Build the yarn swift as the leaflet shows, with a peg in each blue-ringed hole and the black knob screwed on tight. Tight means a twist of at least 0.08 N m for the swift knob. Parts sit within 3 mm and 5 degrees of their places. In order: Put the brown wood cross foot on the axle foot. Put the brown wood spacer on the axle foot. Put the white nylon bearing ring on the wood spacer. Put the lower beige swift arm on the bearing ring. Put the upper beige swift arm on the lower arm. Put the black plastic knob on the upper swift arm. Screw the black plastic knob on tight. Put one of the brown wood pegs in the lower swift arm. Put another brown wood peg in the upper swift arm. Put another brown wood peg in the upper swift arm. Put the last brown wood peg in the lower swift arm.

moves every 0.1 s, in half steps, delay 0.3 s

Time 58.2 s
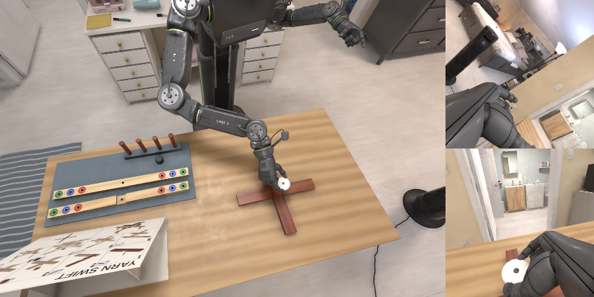C561 R553664310567570476467499405023t513514604i512564605m505538555r492535549l482534544e462633373 L631625443463497407409481537061t513511603i513411604m505463562r492466556l482467550e575656537

R497514503
R497514501
R497514501
R499512502
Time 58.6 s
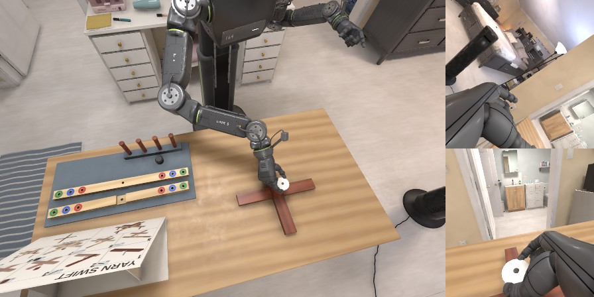C561 R553666310566571476467499405023t513514604i512564605m505538555r492535549l482534544e462634373 L631625443463497407409481536061t513511603i513411604m505463562r492466556l482467550e575656537

R499508502
Re501494496
hold
hold
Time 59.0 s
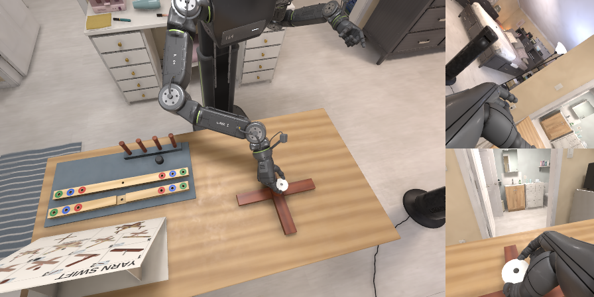C561 R552668310566571476467499405023t513514604i512564605m505538555r492535549l482534544e462635374 L631625443463497407409481536061t513511603i513411604m505463562r492466556l482467550e575656537

hold
hold
R497514501
R497530501
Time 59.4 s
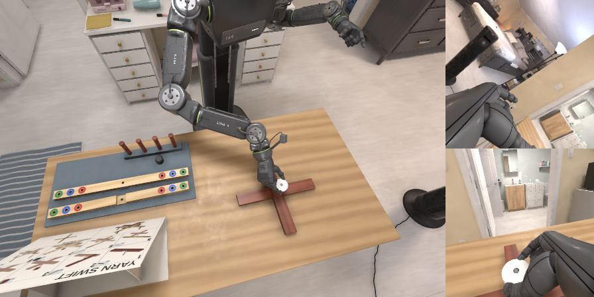C561 R552669310566571476467499405023t513514604i512564605m505538555r492535549l482534544e462634374 L631625443463497407409481536061t513511603i513411604m505463562r492466556l482467550e575656537

R497540501
R499540502t500505500i501495500
R499534502t500502500i500498500
R499530502t500499500i500501500
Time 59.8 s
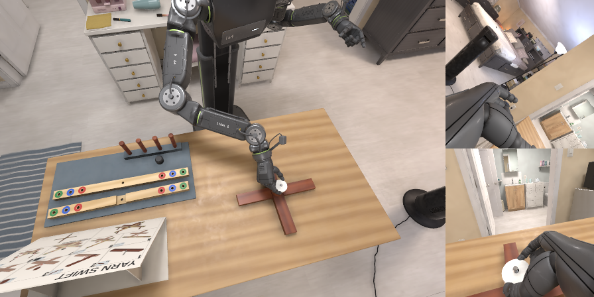C561 R552671310566571476467499405023t513514604i512564605m505538555r492535549l482534544e462635374 L631625443463497407409481536061t513511603i513411604m505463562r492466556l482467550e575656537

Rt500499500i500501500
R497510501t500498500i500502500
Rt500497500i500502500
Rt500494500i500505500m500500501r500500501l500500501
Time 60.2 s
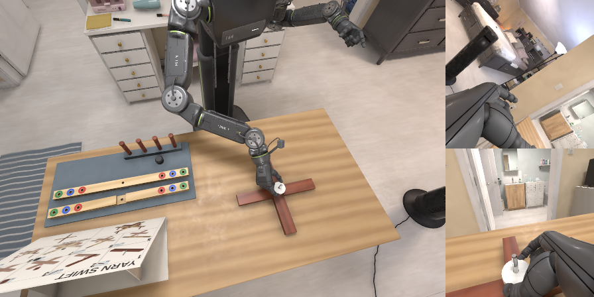C561 R552677310566571476467499405025t513513604i512565605m505538555r492535549l482534544e464637375 L631625443463497407409481536061t513511603i513411604m505463562r492466556l482467550e575656537

Rt500494500i500507500m500499504l500499502
Rm500500505r500500502l500498503
Rm500500504
Rm500500503r500500502l501499502
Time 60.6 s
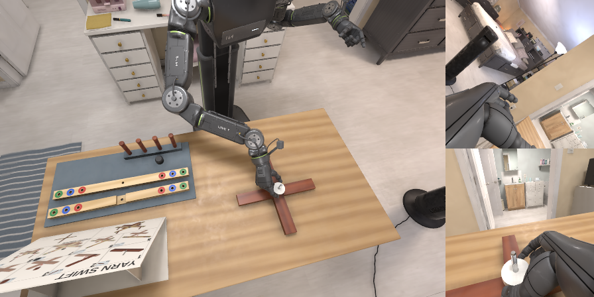C561 R552678310566571476467499405031t513509605i512569605m505537556r492535549l482534545e464638376 L631625443463497407409481537061t513511603i513411604m505463562r492466556l482467550e575656537

R497494501t500499500
R490478505r500500502l500500501
R481456506m500500501l500500501
R463438508501498503500r500500502
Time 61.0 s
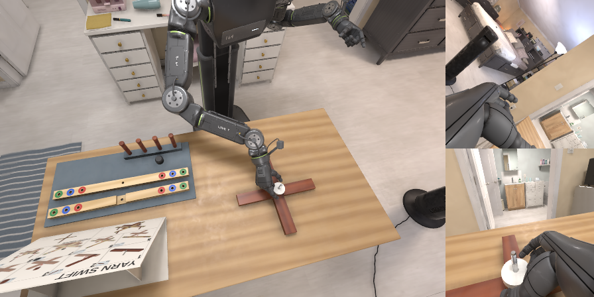C561 R552678310566571476467499405036t513506605i512573605m505537561r492535551l482532547e464638376 L631625443463497407409481537061t513511603i513411604m505463562r492466556l482467550e575656537

R442428509502496505500l500500501e435456487
R409440505504490512500
R376460502505486517500r500500501l500501501
R348484496506482519500
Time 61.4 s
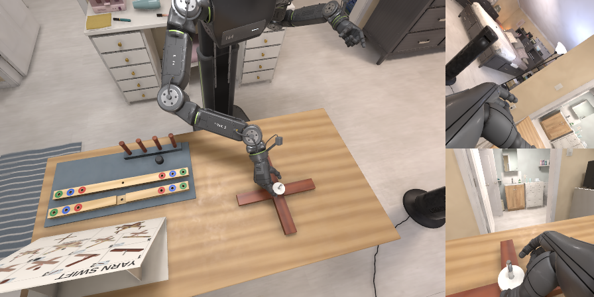C561 R549672311566572477468499405037t513505605i512573605m505537562r492535554l482532549e460636375 L631625443463497407409481537061t513511603i513411604m505463562r492466556l482467550e575656537

R333502492507480522500r500499501
R324512491506478524500e378434536
R321514490506478524500e387430542
R321512490506478524500
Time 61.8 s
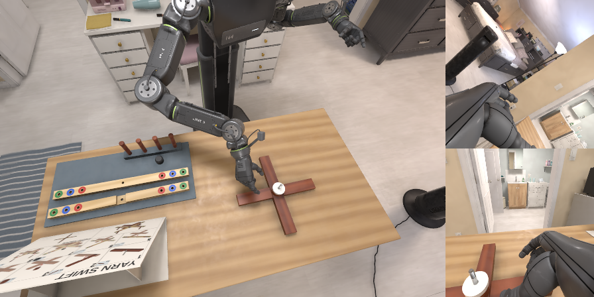C561 R530666311561578483475499403037t513505605i512573605m505537562r492535555l482533550e445628375 L631625443463497407409481537061t513511603i513411604m505463562r492466556l482467550e575656537

R321512490504480523500
R321510488504480525500
R321508488502480524500
R323506489501480526500
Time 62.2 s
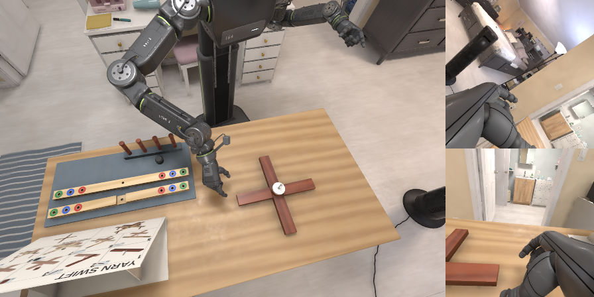C561 R502669309552585492486499401037t513505605i512573605m505537562r492534555l482533550e426618381 L631625443463497407409481537061t513511603i513411604m505463562r492466556l482467550e575656537

R322506491501480526500
R322504491499478525500
R322502491499478525500
R322500491497478525500
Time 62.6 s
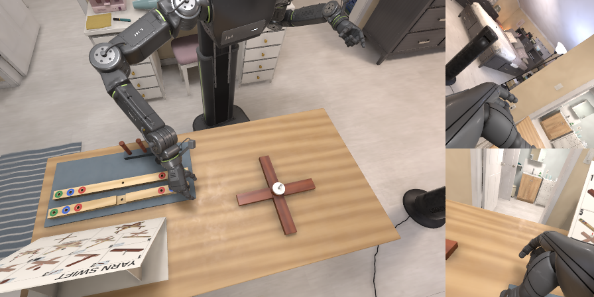C561 R474671307540591499497500400037t513505605i512573605m505537562r492534555l482533550e415610389 L631625443463497407409481537061t513511603i513411604m505463562r492466556l482467550e575656537

R325498489497478525500
R335500491497480525500
R352506493496480522500
R387516495498484518500
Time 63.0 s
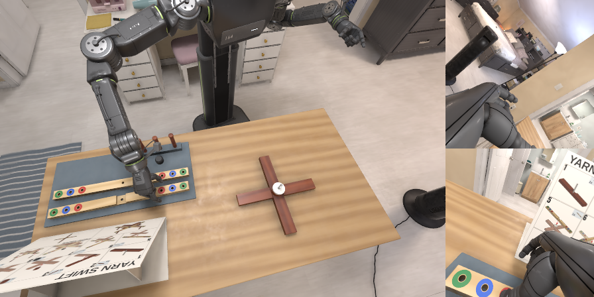C561 R445672306528596503509500400037t513505605i512573605m505537562r492534555l482533550e409605394 L630625443463497407409481537061t513511603i513411604m505463562r492466556l482467550e575656537

R422524497497488514500
R456520499
R478512501498496506500
hold
